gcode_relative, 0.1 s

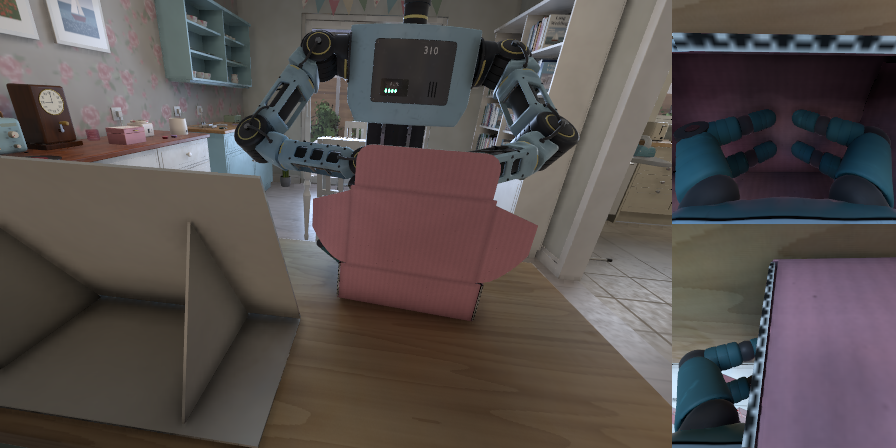R 457 -128 18, 56 -14 -82, 18 98 -4, 8, tips 19 -12 106, 19 12 105, -19 10 107, -19 -11 106. L 468 14 -5, 0 0 -100, 15 99 0, 13, tips 19 15 109, 19 -15 109, -19 -15 109, -19 15 109. Base. Camera 958 -128 323, -92 -4 -38, -7 100 5

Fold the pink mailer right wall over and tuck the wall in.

T1 G91 G1 X0.0 Y0.0 Z0.0 A0.0 B0.0 C0.0 S13.1
T1 M100 (thumb) 0.0 -2.0 0.0
T1 M100 (index) 0.0 2.0 0.0
T1 M100 (middle) 0.0 2.3 0.1
T1 M100 (ring) 0.0 -2.2 0.1
T2 G91 G1 X0.0 Y0.0 Z0.0 A0.0 B0.0 C0.0 S19.5
